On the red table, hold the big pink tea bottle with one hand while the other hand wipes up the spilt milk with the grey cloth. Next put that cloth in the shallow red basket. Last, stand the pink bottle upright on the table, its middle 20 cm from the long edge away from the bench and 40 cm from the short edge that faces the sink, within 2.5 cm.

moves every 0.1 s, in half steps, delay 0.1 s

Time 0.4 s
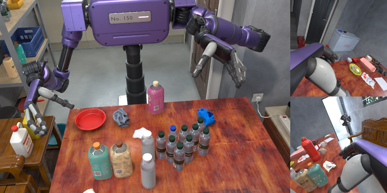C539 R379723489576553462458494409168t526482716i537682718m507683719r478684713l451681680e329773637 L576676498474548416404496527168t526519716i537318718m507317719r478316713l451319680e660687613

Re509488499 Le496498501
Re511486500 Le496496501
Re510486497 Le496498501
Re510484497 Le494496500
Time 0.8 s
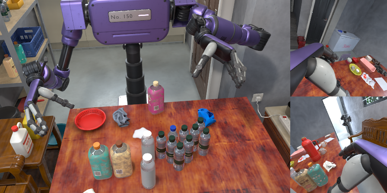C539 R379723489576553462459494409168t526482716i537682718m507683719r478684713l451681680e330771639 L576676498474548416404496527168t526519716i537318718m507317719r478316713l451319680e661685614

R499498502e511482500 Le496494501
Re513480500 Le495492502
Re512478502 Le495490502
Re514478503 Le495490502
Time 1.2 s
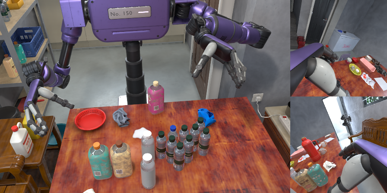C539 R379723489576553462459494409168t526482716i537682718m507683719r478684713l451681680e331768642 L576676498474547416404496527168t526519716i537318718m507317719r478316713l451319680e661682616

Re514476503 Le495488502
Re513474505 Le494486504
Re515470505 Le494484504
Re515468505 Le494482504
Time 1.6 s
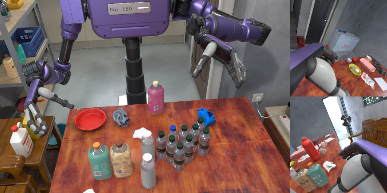C539 R379723489576553462459494409168t526482716i537682718m507683719r478684713l451681680e333763646 L576676498474547416404496527168t526519716i537318718m507317719r478316713l451319680e661678619

Re515468505 Le494482504
Re515466505 Le494482504
R499500502e517464506 Le494480504
Re518464504 Le492478504
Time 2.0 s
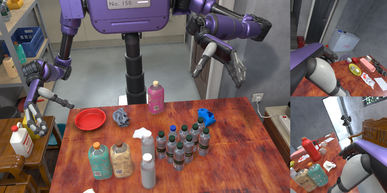C539 R379723489576553462459494409168t526482716i537682718m507683719r478684713l451681680e335754653 L576676498474547416404496527168t526519716i537318718m507317719r478316713l451319680e662671623

Re516464504 Le493478502
Re514464503 Le493480502
Re515464501 Le491480501
Re515464499 Le492480499
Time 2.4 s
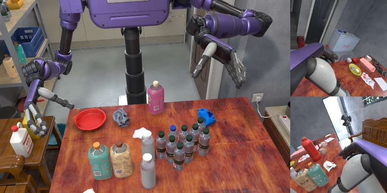C539 R379723489576553462459494409168t526482716i537682718m507683719r478684713l451681680e337748657 L576676498474547416404496527168t526519716i537318718m507317719r478316713l451319680e662667625

Re513464498 Le492480499
Re514464497 Le490480499
Re515462495 Le490480499
Re515462495 Le490478499
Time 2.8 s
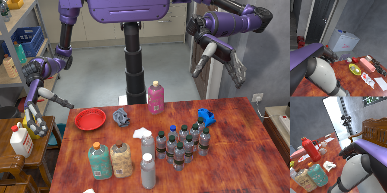C539 R379723489576553462459494409168t526482716i537682718m507683719r478684713l451681680e339738662 L576676498474547416404496527168t526519716i537318718m507317719r478316713l451319680e662660629

Re513462494 Le491478497
Re512462491 Le491478497
Re512462491 Le489480496
Re512462490 Le489480496
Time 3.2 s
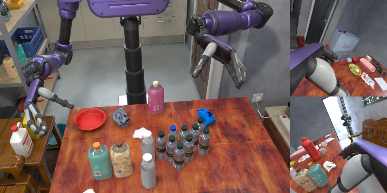C539 R379723489576553462459494409168t526482716i537682718m507683719r478684713l451681680e340729665 L576676498474547416404496527168t526519716i537318718m507317719r478316713l451319680e662653631

Re512462490 Le489480496
Re513462488 Le487478493
Re511462487 Le487478493
Re511462487 Le487480493
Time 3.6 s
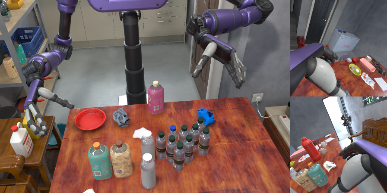C539 R379723489576553462459494409168t526482716i537682718m507683719r478684713l451681680e341723667 L576676498474547416404496527168t526519716i537318718m507317719r478316713l451319680e661649632

R499498504e512462485 Le487480493
Re510462484 Le487478493
Re511462483 Le487478493
Re511462483 Le486478491
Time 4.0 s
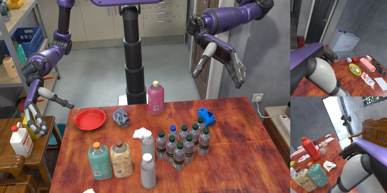C539 R379723489576553462459494409168t526482716i537682718m507683719r478684713l451681680e342712670 L576676498474547416404496527168t526519716i537318718m507317719r478316713l451319680e660642634

Re509462480 Le486480491
Re509462480 Le486480491
R499498504e509462480 Le486478491
Re508462477 Le484480490
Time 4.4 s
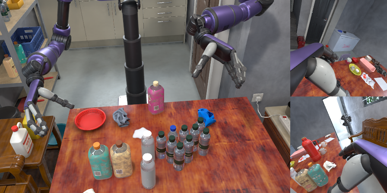C539 R379723489576553462459494409168t526482716i537682718m507683719r478684713l451681680e342703671 L576676498474547416404496527168t526519716i537318718m507317719r478316713l451319680e659636635

Re508468477 Le485484488
Re509474476 Le486488486
Re509478476 Le486490486
Re508480473 Le488492487
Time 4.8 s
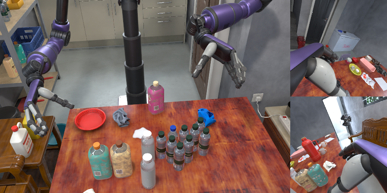C539 R379723489576553462459494409168t526482716i537682718m507683719r478684713l451681680e342696672 L576676498474547416404496527168t526519716i537318718m507317719r478316713l451319680e658631636

Re508482473 L499496504e488494487
Re506484472 Le488494487
R499496502
Re506490472 Le488498485
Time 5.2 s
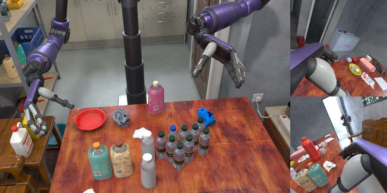C539 R379723489576553462459494409168t526482716i537682718m507683719r478684713l451681680e342693672 L576676498474548416404496527168t526519716i537318718m507317719r478316713l451319680e658629637

hold
hold
Re504496472 Le490502486
hold
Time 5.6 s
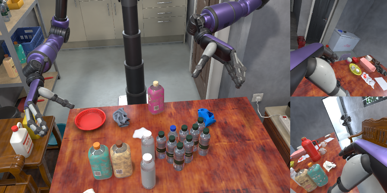C539 R379723489576553462458494409168t526482716i537682718m507683719r478684713l451681680e343691672 L576676498474548416404496527168t526519716i537318718m507317719r478316713l451319680e658628637

hold
hold
hold
hold
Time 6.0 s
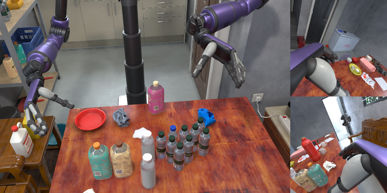C539 R379723489576553462458494409168t526482716i537682718m507683719r478684713l451681680e342691672 L576676498474548416404496527168t526519716i537318718m507317719r478316713l451319680e658628637

R507500511499498502500 L496502511501502498500
R518506521500496506500t500504501i500496501m500496500r500496500l500497502 L491510520504506495500t500496501i500504501m500504500r500504500l500503502e490518503
R534514536498492512500t500511501i500488501m500488500r500488500l500491505 L483520534505510491500t500489501i500512501m500512500r500512500l500509505e489532519
R551520548498488516500i500487501m500488500r500488500 L474530548508514490500t500489501i500513501m500512500r500512500e494528523
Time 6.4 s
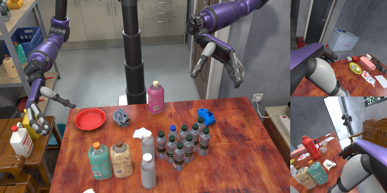C539 R381724492575556463461492408168t526484717i537680719m507681719r478681713l451679681e342691674 L574677500473550418405498530168t527516717i537320719m507319719r478318713l451321681e658628638

R565526562499484521500t500513500i500489500m500488500r500488500l501493504 L468540561511518487500t500487500i500511500m500512500r500512500l501507504
R571532570498482523500t500512500i500489500m500488500r500488500l501491504 L461548567512522485500t500488500i500511500m500512500r500512500l501509504
R576534572498480523500t500513500i500489500m500488500r500488500l501490504 L457550572512524483500t500487500i500511500m500512500r500512500l501510504
R578534573498480523500t500513500i500489500m500488500r500488500l500489504 L457552574514526484500t500488500i500511500m500512500r500512500l500511504e504496506
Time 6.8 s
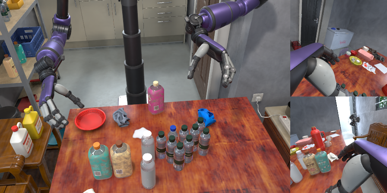C539 R397732507567569471474484405132t526503718i537660720m507662719r478662713l452664688e345690684 L565689516467562428411506546133t527497718i537340720m507338719r478338713l452336688e660631647

R578534573499480521500t500513500i500489500m500488500r500488500l500488503 L457550572514524484500t500494500i500504500m500505500r500505500e504494499
R577534574501480522500t500512500i500489500m500488500r500488500l499489501 L457552572516524485500t500496500i500504500m500505500r500505500
R577536574501478522500t500510500i500489500m500488500r500489500 L455552571516524485500t500497500i500501500m500501500l499496499
R578534573500478523500i500498500m500499500r500495500l499501498 L455552571515524486500t500489500i500505500m500503500
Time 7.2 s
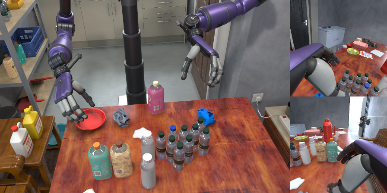C539 R412741523556580478490480402103t526518718i537647720m507647719r478647713l453646692e350690694 L556701531465573441422511561118t527490718i537346720m507345719r478345713l453347692e660630649

R580534573498478523500t500501500i500498500m500498500r500498500l499504499e494500494 L455552571514522486500t500497500i500501500m500501500e494508492
R578534573499480521500t500505500i500497500m500498500r500499500l500500499e493500491 L457552574513520488500t500502500e491512488
R569534567500482519500t501515499i500490499m500493499l500498500 L455554573512518490500m500501500e486518491
R560526558501482515500t500503500i500499500m500499500e497504480 L453554572514518490500e484522490
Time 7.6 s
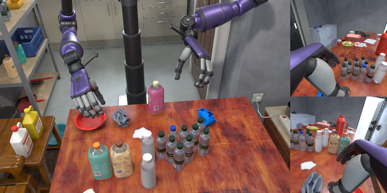C539 R426748536545588483505478402096t527522718i537643720m507645719r478645713l452648691e352689699 L548711545465580452432513572114t527487718i537347720m507346719r478346713l452343691e660633650

R545518541502486511500t500496500i500501500m500499500r500499500e478504467 L455554573512518490500t500501500e483524489
R525510524502492505500m500501500e474506461 L455552571512518490500e483524489
R510504512502494501500i500501500 L453554570512518490500e479526488
R502500505501496498500 L455552571512516490500e478526486
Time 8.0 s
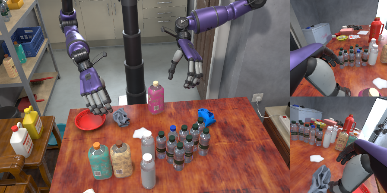C539 R434752544537592486514480403095t527521717i537642720m507643719r478644713l452647691e352689701 L537725563467587464444513582116t527489718i537347720m507347719r478346713l452343691e655640651

L460546564512514491500e478524486
L468538552509512493500e482520485
L478528537508510496500
L487516523505506498500
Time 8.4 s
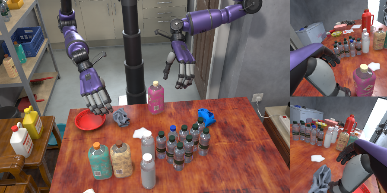C539 R434752544539591487514480403095t527521717i537643720m507643719r478644713l452647691e350689700 L530733575470591471452512587116t527489718i537347720m507347719r478346713l452343691e651646651

L493506513504504499500
hold
hold
hold
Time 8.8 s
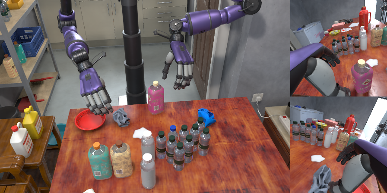C539 R434752544539591487514480403095t527521717i537643720m507643719r478644713l452647691e350689700 L529734576470592473453510588116t527489718i537347720m507347719r478346713l452343691e651646651

hold
hold
L501500504
R501498504
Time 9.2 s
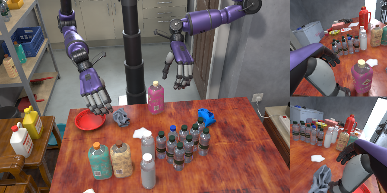C539 R434752544539591487514480403095t527521717i537643720m507643719r478644713l452647691e350689700 L529734576470592473453510588116t527489718i537347720m507347719r478346713l452343691e651646651

hold
L501498504
hold
hold
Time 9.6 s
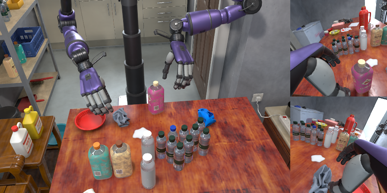C539 R434752545539591487514480403095t527521717i537643720m507643719r478644713l452647691e350689701 L529734577470592473453510588116t527489718i537347720m507347719r478346713l452343691e651646651

L492504499
L483510494t500495500i500503500m500504500r500504500l500504500
L469518487i500504500m500505500r500505500l500505500
L454524481t500495500m500505500r500505500l500504500e455536460
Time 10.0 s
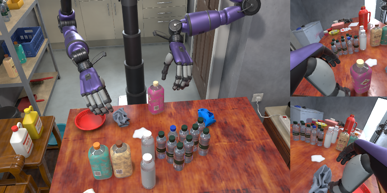C539 R434752545539591487514480403095t527521717i537643720m507643719r478644713l452647691e350689701 L526736575470592474453510588110t527486718i537349720m507350719r478349713l452347691e648649650

L445532476t500497500i500504500m500504500r500504500l500502500e442544454
L439532474498498499500t500497500i500501500m500501500r500505500l500504500e436546454
L441530475t500487500i500506500m500503500r500505500l500505500
L449524477t500495500m500505500r500505500l500505500
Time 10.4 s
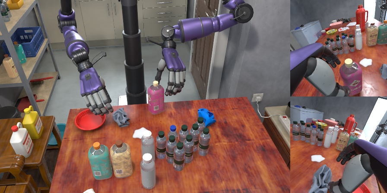C539 R434752544539591487514480403095t527521717i537643720m507643719r478644713l452647691e350688701 L513744568470592473452511587101t527480718i537353720m507353719r478355713l452352691e635659643

L457520483t499496500r500505500l500505500
L466514488t499500500i500505500m500505500
L479508493t500494500i500503500m500501500e478506473
L489502496t501482498i500509499m500504499e487500476
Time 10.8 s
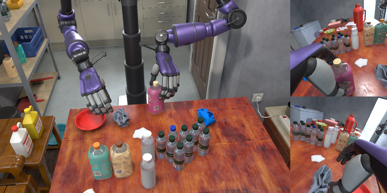C539 R434752544539591487514480403095t527521717i537643720m507643719r478644713l452647691e350688701 L506747565470592473452510587091t526476718i536359720m507359719r478359713l452357691e629664640

L496500499t500497500i500502500m500502500
Lt499506500
Lt499512501i500497500
Lt500498500i500504500m500504500r500504500l499504500
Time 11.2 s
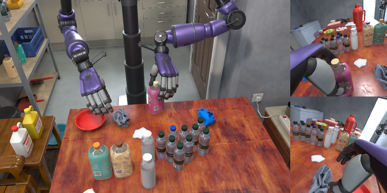C539 R434752545539591487514480403095t527521717i537643720m507643719r478644713l452647691e350689701 L505747564470592473452511587087t526474717i536362720m507361719r478360713l452357691e628664639

Lt500495500i500505500m500505500r500505500l499505500
Lm500505500r500505500l500505500
Lt500496500i500505500m500505500r500505500l500505500
Li500505500m500505500r500505500l500505500
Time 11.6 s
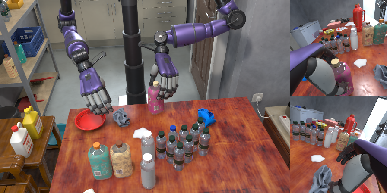C539 R434752544539591487514480403095t527521717i537643720m507643719r478644713l452647691e350689700 L505747564470591473453511587076t526469717i536367719m507367719r479365713l452363691e628664639

Lt500497500i500505500m500505500r500505500l500505500
Lt500502500i501500500m500505500r500505500l500505500
Lt500499500i500501500m499500500r500506500l500505500
Lt501487498i500506499m500502499
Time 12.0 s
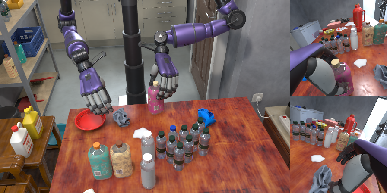C539 R434752544539591487514480403095t527521717i537643720m507643719r478644713l452647691e350689700 L505747564470591473453511587074t526470718i537369720m507371719r479371713l452368691e628664639

Lt502474496i499513498m500504499
Lt502467494i499517497m500508498
Lt502470494
Lt502470494i500520496m500511497r500503500l500503500
